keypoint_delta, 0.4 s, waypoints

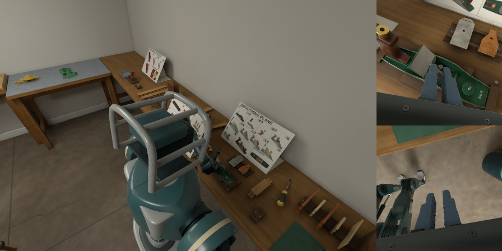R 348 757 114, -1 100 1, 56 1 -83, 13. L 185 879 678, 38 69 61, 76 14 -63, 9. Base. Camera 1826, 0 65 76, 100 0 0

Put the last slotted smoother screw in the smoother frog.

R500500500 L500504501494499502501500496 B500500500
